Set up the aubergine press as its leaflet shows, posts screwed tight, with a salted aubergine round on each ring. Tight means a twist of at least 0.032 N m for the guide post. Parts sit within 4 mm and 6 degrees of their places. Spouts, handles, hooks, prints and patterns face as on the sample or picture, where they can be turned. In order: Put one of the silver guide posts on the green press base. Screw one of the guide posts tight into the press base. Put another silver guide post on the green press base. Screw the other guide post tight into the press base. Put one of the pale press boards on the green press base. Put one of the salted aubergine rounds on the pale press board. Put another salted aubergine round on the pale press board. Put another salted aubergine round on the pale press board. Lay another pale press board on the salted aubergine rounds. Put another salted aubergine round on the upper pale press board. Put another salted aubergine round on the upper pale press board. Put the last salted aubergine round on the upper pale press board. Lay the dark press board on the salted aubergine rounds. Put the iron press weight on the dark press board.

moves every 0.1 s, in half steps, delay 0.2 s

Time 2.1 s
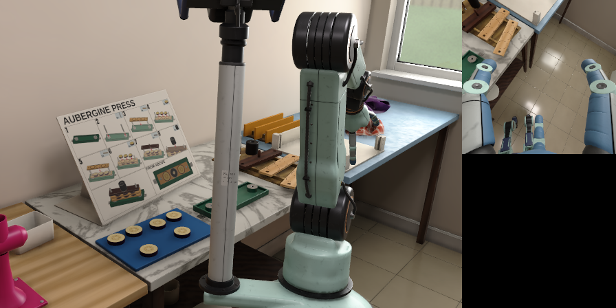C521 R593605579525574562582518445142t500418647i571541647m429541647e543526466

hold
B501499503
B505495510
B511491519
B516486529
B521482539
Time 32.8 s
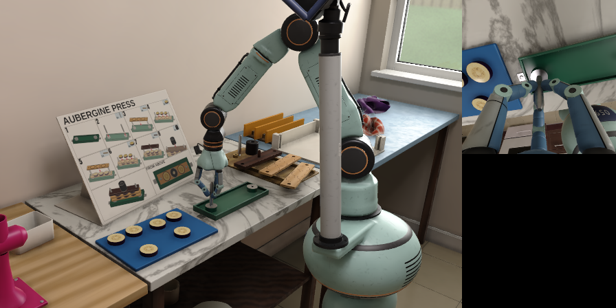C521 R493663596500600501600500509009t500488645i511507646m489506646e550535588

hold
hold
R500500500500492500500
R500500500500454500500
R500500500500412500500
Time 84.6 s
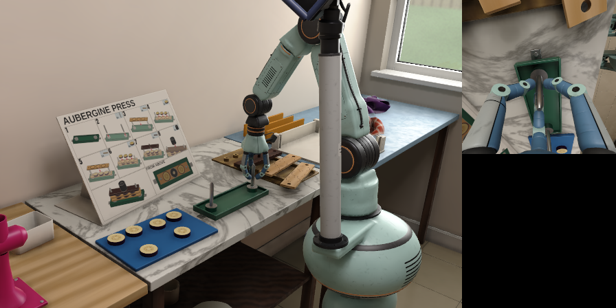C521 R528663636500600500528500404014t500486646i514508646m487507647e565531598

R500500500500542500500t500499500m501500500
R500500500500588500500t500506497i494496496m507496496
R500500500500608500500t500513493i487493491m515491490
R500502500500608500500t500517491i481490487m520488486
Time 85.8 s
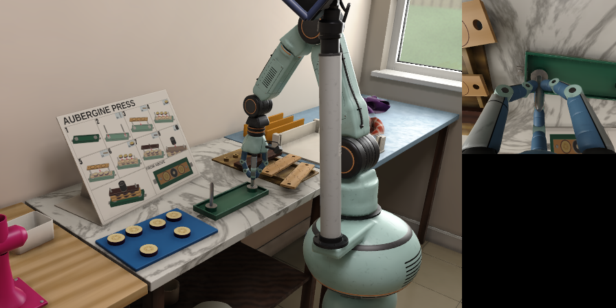C521 R528663636500600501406501467007t500489646i510505645m490506646e565531598

R498498501500608500500
R497498500500608500500
R498500501500610500500
R498500501500610500500
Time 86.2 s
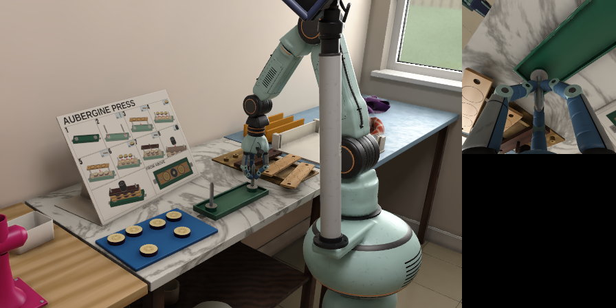C521 R528663636500600501412500547007t500489646i510505645m490506646e565531598

R498498501500612500500
R498498501501610502500
R498500501501608502500
R498500501500608500500
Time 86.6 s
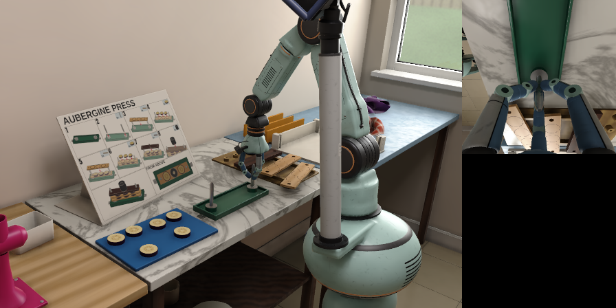C521 R528663636501600500477500597007t500489646i510505645m490506646e565532598

R498498501500610500500
R500498500500610500500
R500500500500608500500
R500500500500610500500
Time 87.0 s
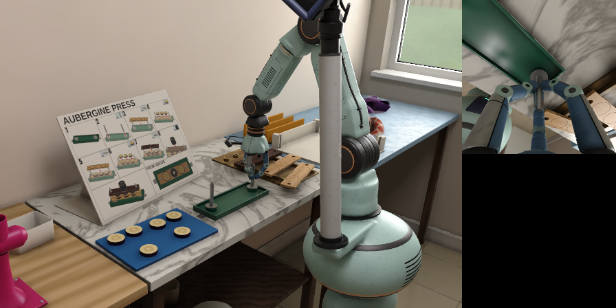C521 R528664636500600500557499582007t500489646i510505645m490506646e565532598

R500498500500610500500
R500498500500608500500
R500500500500608500500i482492489m517487488
R500500500500602500500
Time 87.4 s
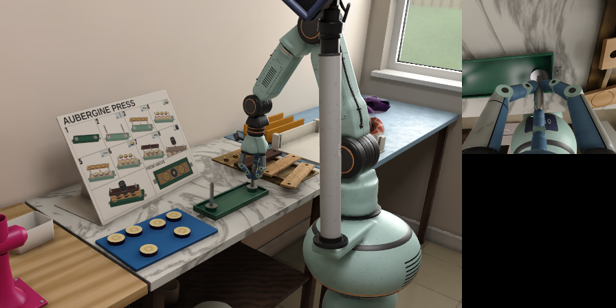C521 R528664636500600500599500513007t500489646i510505645m490506646e565532598

R500498500502564499500
R500498500502522499500
Rt500512494i485493491m515489490
Rt500510495i488494493m513491492
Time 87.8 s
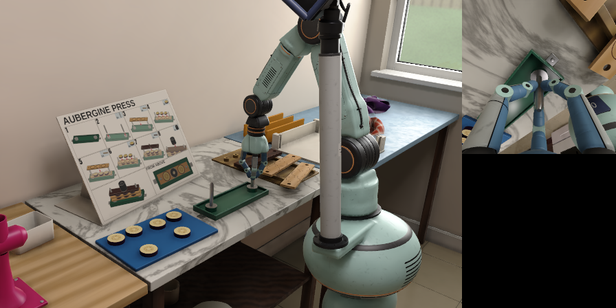C521 R528664636500600501585500448007t500489646i510506645m490505646e565531598

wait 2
Rt500505497i494497496m507495496
Rt500501500i499500500m501500500
Rt500498500i502501500m498501500
Rt500496500i503502500m496502500
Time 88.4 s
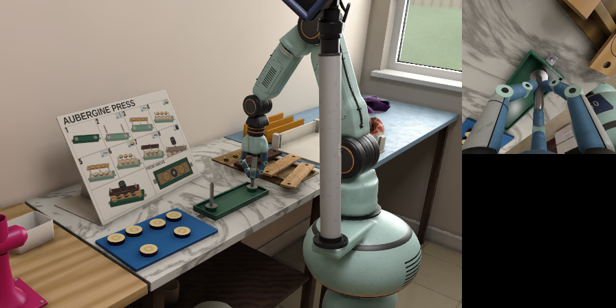C521 R528663636500600501585500447008t500488646i510507646m489505646e565531598

Ri503502499
Rt500497500
Rt500498500i502501500m499501500
Rt500498500i501500501m499501500
R500500500500478500500i501500501m499501500
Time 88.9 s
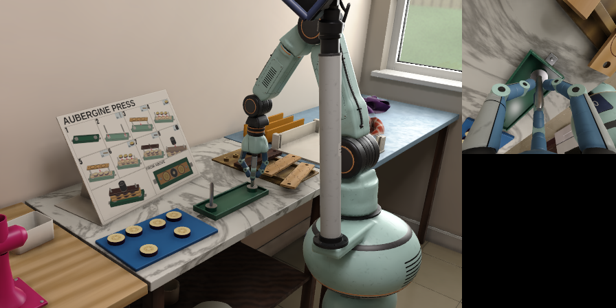C521 R528663636500600501585500447016t500484646i514509645m485507646e565531598

R500500500500436500500i501500501
R500500500500406500500m500501500
R500500500500400500500
R500500500500398500500
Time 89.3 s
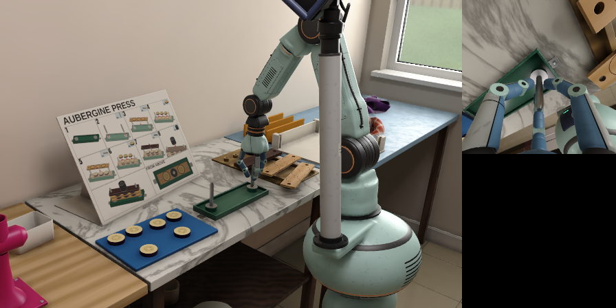C521 R528663636500600501597500476019t500483646i515509646m484508646e565531598

R500500500500396500500
R500500500500398500500
R500500500500396500500
R500500500500398500500
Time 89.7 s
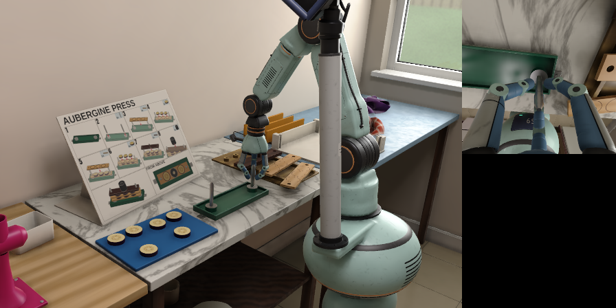C521 R528663636500600501586499551019t500483646i515509647m485509646e565531598

R500500500500398500500
R500500500500398500500
R500500500500396500500
R500500500499396498500
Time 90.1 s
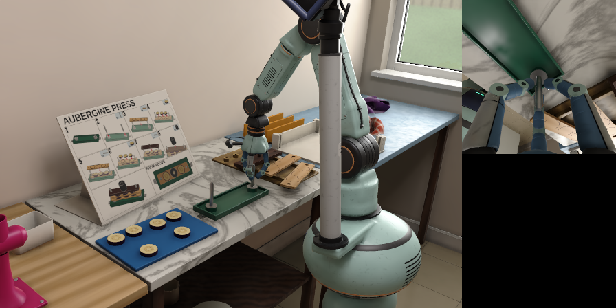C521 R528663636500600501525499597019t500483646i515509647m485509646e565531598

R500500500499398498500
R500500500500398500500
R500500500500398500500
R500500500500396500500
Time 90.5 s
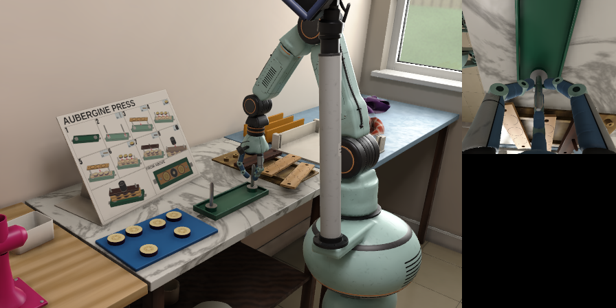C521 R528663636500600500450500586019t500483646i515509647m485509646e565531598

R500500500500396500500
R500500500500398500500
R500500500500398500500
R500500500500398500500
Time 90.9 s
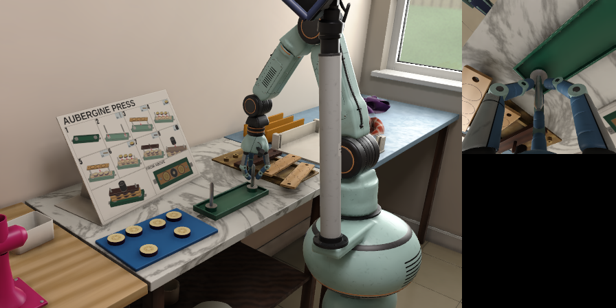C521 R528663636500600500403500525019t500483646i515509647m485509646e565531598

R500500500500398500500
R500500500500398500500
R500500500500396500500
R500500500500396500500
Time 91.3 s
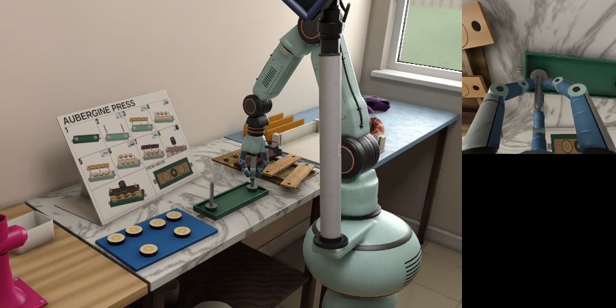C521 R528663636500600500413500450019t500483646i515509647m485509646e565531598

R500500500500398500500
R500500500500398500500
R500500500500398500500
R500500500500398500500t500504500i496497500m504498500
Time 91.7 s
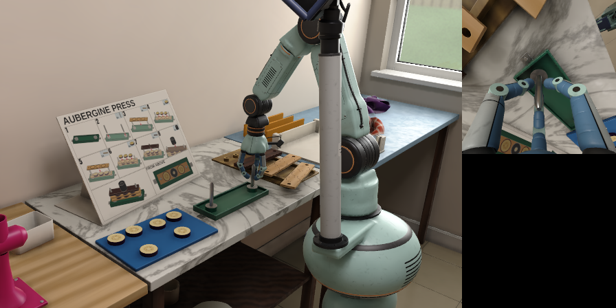C521 R528663636500600500474500403019t500483646i515509647m485509646e565531598

R500500500501398502500
R500500500501420502500t500504500i496497500m504498500
R500500500500462500500t500504500i496498500m504497500
R500500500500516500500t500501499i497498498m503498498
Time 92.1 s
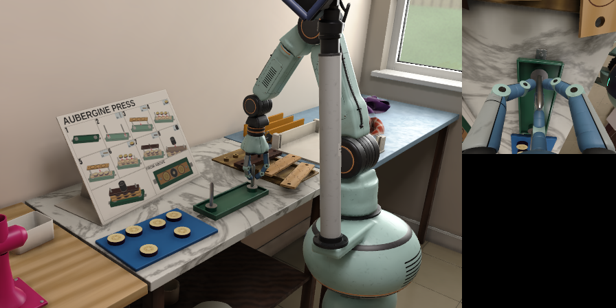C521 R528663636500600501548501412013t500486646i512507647m488507647e565531598

R500502500500570500500t500506497i491495495m508495495
R500502500500600500500t500509495i486492491m512493492
R498500501500608500500t500511494i485491490m514492491
R500500500500608500500t500512493i483491489m515491490
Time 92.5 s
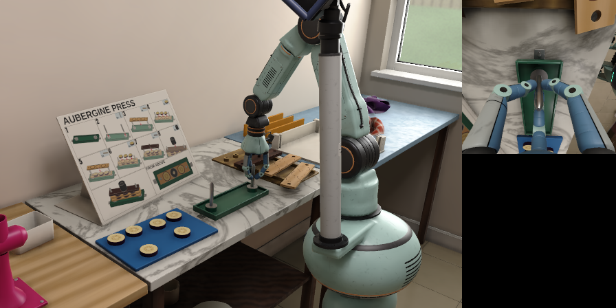C521 R528664636500600501524501403008t500488646i511506646m490506646e565531598

R500498500500610500500t500513493i482490488m517490489
R500498500500610500500
R500498500500608500500
R500498500498608501500m516490489
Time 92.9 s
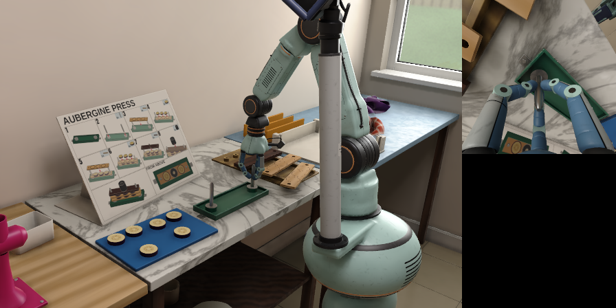C521 R528664636500600501444501417007t500488645i510506646m491506645e565531598

R500498500498612501500
R500498500500610500500
R500498500500610500500
R500498500500608500500
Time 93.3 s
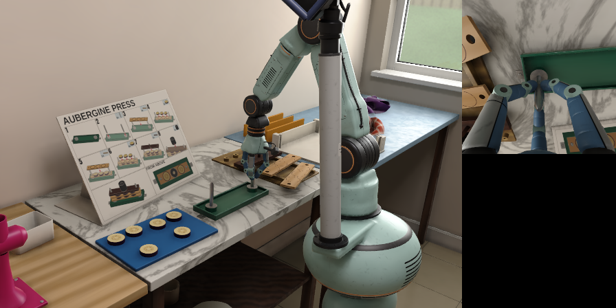C521 R528664636500600500401500486007t500488645i510505646m491506645e565532598

R500498500500610500500
R500498500500610500500
R500498500500610500500
R499498498500610500500
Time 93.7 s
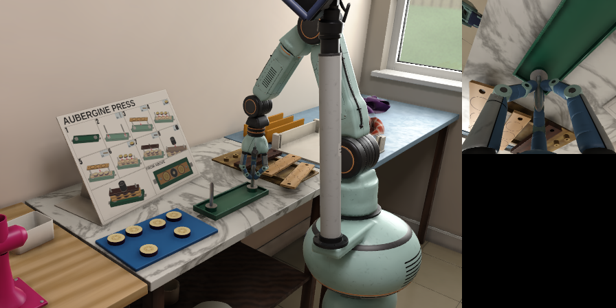C521 R528664636500600501423500564007t500488645i510505646m491506645e565532598

R499498498500610500500
R500498500500610500500
R498498501500608500500
R498498501501610502500
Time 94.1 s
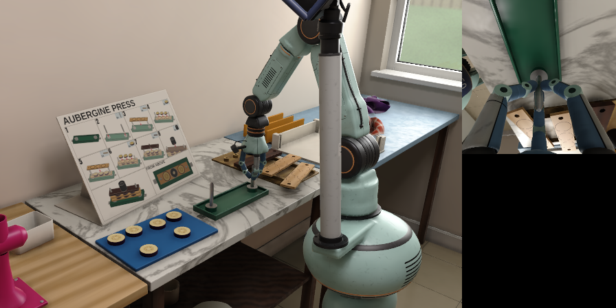C521 R528664636501600501495499600007t500488645i510506646m491506645e565532598

R500498500501610502500
R499498498500610500500
R498498501500610500500
R498498501500610500500
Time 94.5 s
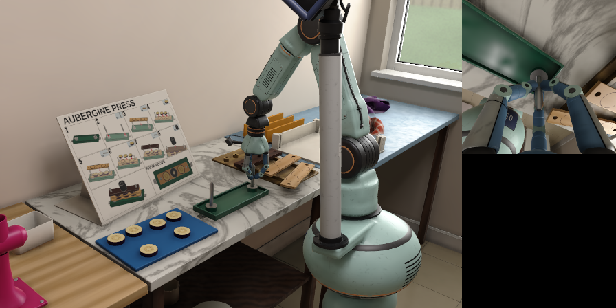C521 R528664636500600501571499571007t500488645i510506646m491506645e565532598

R498498501500610500500
R498498501500610500500
R498498501500608500500
R498498501501586502500
